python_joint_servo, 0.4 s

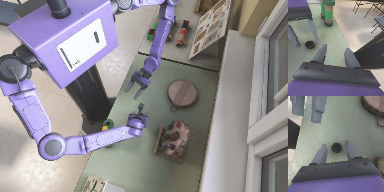R joints 53 23 85 83 85 61 -95, 347 60 39, -38 55 -74, 83 56 0, 58. L joints 37 73 82 123 117 21 -103, 237 108 77, -2 -82 -57, -100 3 1, 58. Torso joints 805. Base. Camera 681 -236 1041, -35 34 -87, 73 68 -2
right.servo_j([0.922, 0.394, 1.489, 1.451, 1.478, 1.057, -1.664])
right.gripper.move(0.058)
left.servo_j([0.646, 1.277, 1.428, 2.150, 2.041, 0.367, -1.805])
left.gripper.move(0.058)
torso.move(0.805)
base.move(0.000, 0.000, 0.000)

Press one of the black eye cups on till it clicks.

right.servo_j([0.893, 0.359, 1.480, 1.402, 1.475, 1.031, -1.674])
left.servo_j([0.646, 1.277, 1.428, 2.150, 2.042, 0.367, -1.806])
